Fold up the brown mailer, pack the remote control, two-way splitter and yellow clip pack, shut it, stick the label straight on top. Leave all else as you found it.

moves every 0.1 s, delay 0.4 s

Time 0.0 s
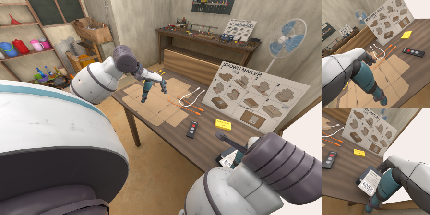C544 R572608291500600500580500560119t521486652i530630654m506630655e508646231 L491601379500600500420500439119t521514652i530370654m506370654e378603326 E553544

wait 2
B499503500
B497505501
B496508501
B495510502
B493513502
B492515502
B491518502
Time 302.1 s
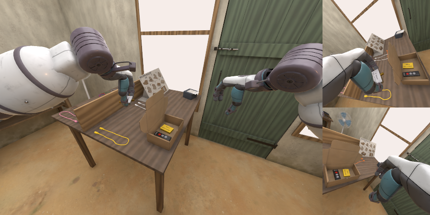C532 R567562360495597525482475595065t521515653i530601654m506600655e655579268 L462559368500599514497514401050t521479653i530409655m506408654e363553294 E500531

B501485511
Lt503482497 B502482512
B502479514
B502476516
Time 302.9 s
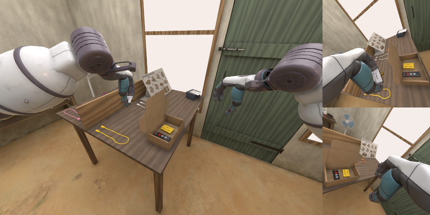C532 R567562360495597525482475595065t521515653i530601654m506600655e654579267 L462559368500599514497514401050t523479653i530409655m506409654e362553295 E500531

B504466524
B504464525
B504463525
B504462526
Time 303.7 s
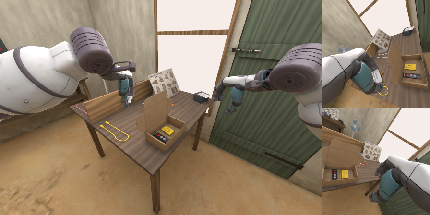C532 R567562360495597525482475595065t521515653i530601654m506600655e655579268 L462559368500599514497514401050t522479653i530409655m506409654e362553294 E500531

B504462526
B504463526
B503463525
B503465524
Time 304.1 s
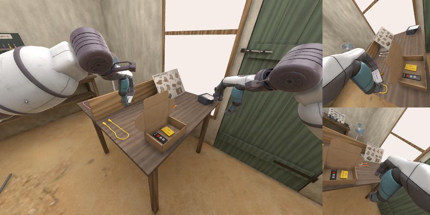C532 R567562360495597525482475595065t521515653i530601654m506600655e654579266 L462559368500599514497514401050t522479653i530409655m506409654e361553295 E500531

B503467523
B503469521
B503470520
B503473518
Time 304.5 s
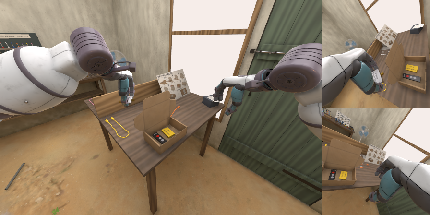C532 R567562360495597525482475595065t521515653i530601654m506600655e654579266 L462559368500599514497514401050t522479653i530409655m506409654e361553295 E500531

B503475517
B502478515
B501481513
B501485511
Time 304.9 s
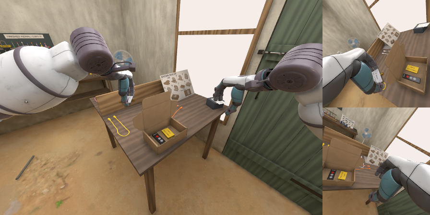C532 R567562360495597525482475595065t521515653i530601654m506600655e655579268 L462559368500599514497514401050t522479653i530409655m506409654e362553294 E500531

B501488509
B501491506
Lt499483497 B501494504
hold
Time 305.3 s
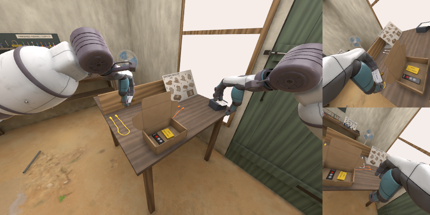C532 R567562360495597525482475595065t521515653i530601654m506600655e655579268 L462559368500599514497514401050t522479653i530409655m506409654e362553294 E500531

B500498501
B500496502
B500494504
B500491506
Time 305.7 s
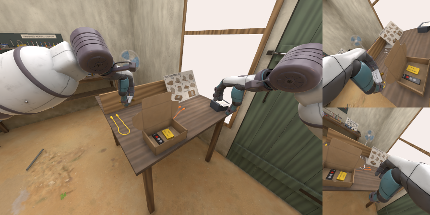C532 R567562360495597525482475595065t521515653i530601654m506600655e655579268 L462559368500599514497514401050t521479653i530409655m506409654e362553294 E500531

B501488508
B501486510
B501484512
B502481514
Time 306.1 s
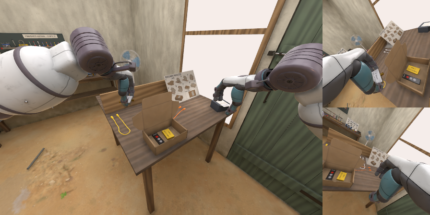C532 R567562360495597525482475595065t521515653i530601654m506600655e655579267 L462559368500599514497514401050t521479653i530409655m506409654e362553294 E500531

B502478515
B502476517
Lt501482497 B502474518
B502472520
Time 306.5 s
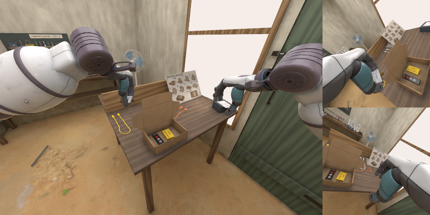C532 R567562360495597525482475595065t521515653i530601654m506600655e656579268 L462559368500599514497514401050t521479653i530409655m506409654e363553294 E500531

B502470521
B503469522
B503467523
B503466525
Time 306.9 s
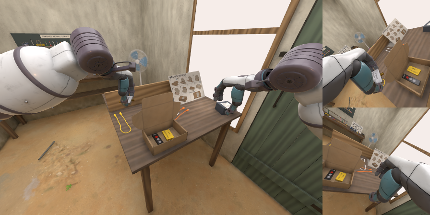C532 R567562360495597525482475595065t521515653i530601654m506600655e655579268 L462559368500599514497514401050t521479653i530409655m506409654e363553294 E500531

B503464526
B504463526
B504462527
B503461527
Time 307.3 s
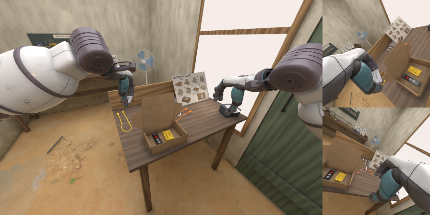C532 R567562360495597525482475595065t521515653i530601654m506600655e655579268 L462559368500599514497514401050t521479653i530409655m506409654e363553294 E500531

B503461528
B504461528
B504460528
B503460528
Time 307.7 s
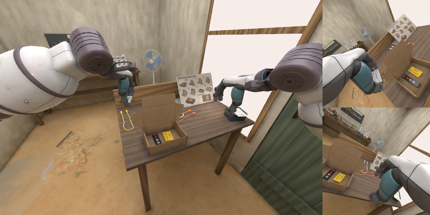C532 R567562360495597525482475595065t521515653i530601654m506600655e654579266 L462559368500599514497514401050t521479653i530409655m506409654e361553295 E500531

B503460528
Lt502482498 B504461528
B504461528
B503462527
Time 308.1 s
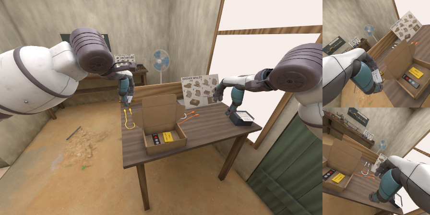C532 R567562360495597525482475595065t521515653i530601654m506600655e654579266 L462559368500599514497514401050t521479653i530409655m506409654e361553295 E500531

B503463526
B503464526
B503465525
B503466524
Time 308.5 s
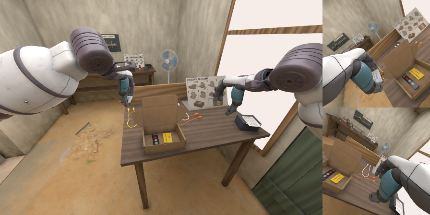C532 R567562360495597525482475595065t521515653i530601654m506600655e655579268 L462559368500599514497514401050t522479654i530409655m506409654e362553294 E500531

B503468522
B503470521
B503472520
B502474519
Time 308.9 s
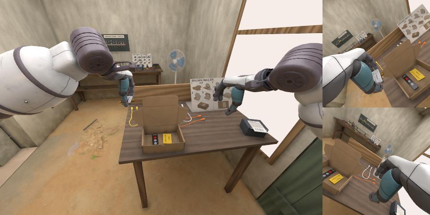C532 R567562360495597525482475595065t521515653i530601654m506600655e655579268 L462559368500599514497514401050t522479654i530409655m506409654e362553294 E500531

B502476518
B502478516
B501480514
B501483512
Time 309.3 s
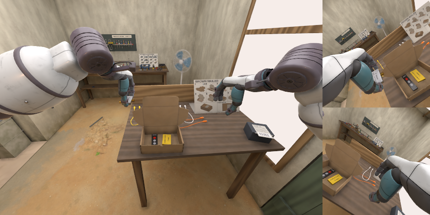C532 R567562360495597525482475595065t521515653i530601654m506600655e654579267 L462559368500599514497514401050t522479654i530409655m506409654e362553295 E500531

B501485510
B501488508
B501490507
B500493505
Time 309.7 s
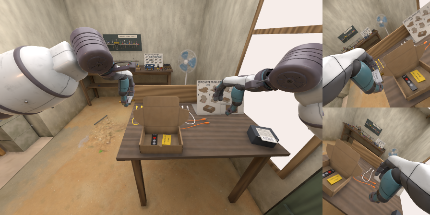C532 R567562360495597525482475595065t521515653i530601654m506600655e654579267 L462559368500599514497514401050t522479654i530409655m506409654e362553294 E500531

B500496503
hold
hold
hold
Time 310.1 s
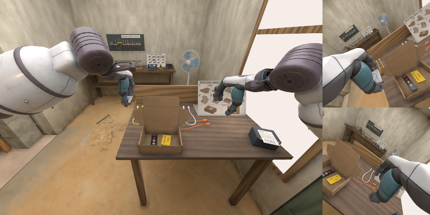C532 R567562360495597525482475595065t521515653i530601654m506600655e655579268 L462559368500599514497514401050t522479654i530409655m506409654e362553294 E500531

hold
hold
R500506506499500506500t500502500i500498500m500498500 L508509502499507501500
R499511512497500512500t500505500i500494500m500494500 L515518504499514501500
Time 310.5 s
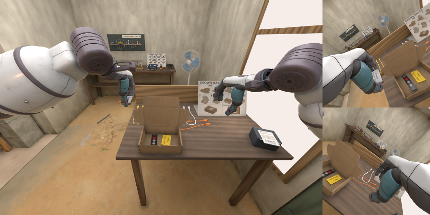C532 R567562360495597525482475595065t521515653i530601654m506600655e655579268 L462559368500599514497514401050t522479654i530409655m506409654e363553294 E500531

R499515516496500514500t500508500i500491500m500491500 L519524507499517501500
R498515517497500514500t500510500i500490500m500490500 L520524507499518501500
R498515516497501514500t500510500i500495500m500495500 L521525506498519501500
R499515515497501515500t500503500i500495500m500495500 L520524506499519500500
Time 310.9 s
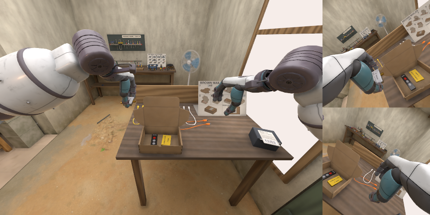C532 R567564362487596523484475596061t521517653i530599654m506598655e655581267 L465563369500599513487512402050t522479654i530409655m507409654e363555294 E500531

R499515515497500515500t500503500i500496500 L519524506499519500500e504511502
R498515516497500515500t500501500i500498500m500499500 L520525506499519500500
R498515516497500514500t500506499i500497499m500498499 L521524507499519501500
R498516516497501514500t500502500i500499500m500499500 L521524507498518501500
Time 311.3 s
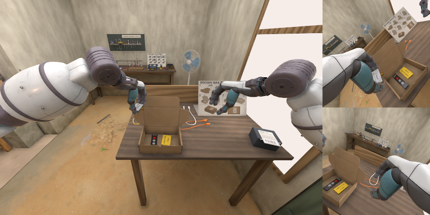C532 R565571370464592517490478597040t521527653i530588655m506588655e653589264 L475575372502599510457510410050t522479654i530409655m507409654e365561295 E500531

R498516516497501515500t500503500i500498500 L520524506498518500500
R498516515497500515500t500499500i500501500m500501500 L520525505499519500500
R497516515497500514500i500501500 L519525506499519501500
R497515515497501514500 L520525506498518501500
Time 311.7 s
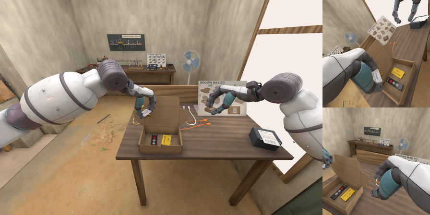C532 R563576375447584513494481598034t521531653i530585654m506586654e650597262 L483584375502600507436507423050t522479654i530409655m507409654e369566298 E500531

R498516516497501515500 L521524506498518501500e519508512
R498517516497500515500 L521524506499518501500
R497516515497500514500 L520523506499518501500
R496517515497501514500 L520525506499519501500
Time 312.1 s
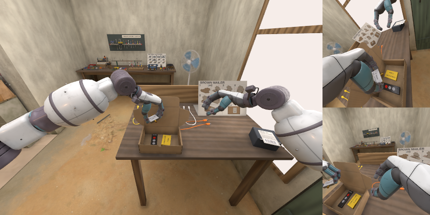C532 R561582382430571509498486599036t521530653i530586654m506587654e645605262 L492595377502600504417504444050t522479654i530409655m507409654e376571303 E500531

R497516515497501515500 L520525506499518501500
R497517515496500515500 L519527506498517501500
R497517515497500514500 L516531505499514501500
R496516515497501514500 L511536503500510501500e517513504
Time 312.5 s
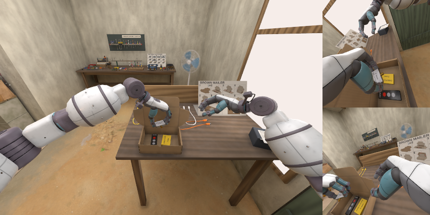C532 R559589389417555506501491600036t521530653i530586654m506587654e638615262 L501606380501600502405502470050t522479654i530409655m507409654e386576308 E500531

R496515515497501514500 L505538501500505500500e509514499
R496513513497500512500 L501535500e504515496
R497509507498500507500 L500532500500500500500t500482497i500510499e503515496
R499503502 L500527500e502512496
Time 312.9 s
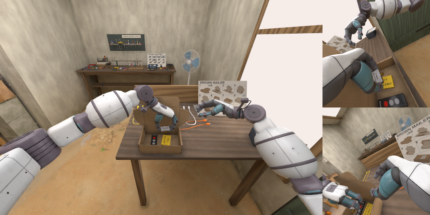C532 R557596395407535503502497600036t521530653i530586654m506587654e628623263 L507620382500600500400500491050t522479654i530409655m507409654e396582312 E500531

R500500500 L501520499e501509497
L500515499
L499509500
hold
